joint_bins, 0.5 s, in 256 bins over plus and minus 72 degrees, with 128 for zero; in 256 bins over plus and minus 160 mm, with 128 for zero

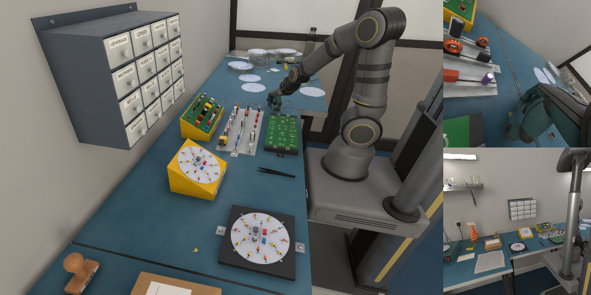R joints 8 3 -43 132 9 9 -8, 316 -301 7, 0 0 -100, 62 -79 0, 8, tips 14 25 90, 15 53 92, 5 37 62. Torso joints 367. Base. Camera 325 704 488, 18 -80 -58, -97 -22 1

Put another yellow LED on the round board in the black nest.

133 130 133 128 138 126 119 0 129 130 128 129 122 128 128 128 128 128 128 128 128
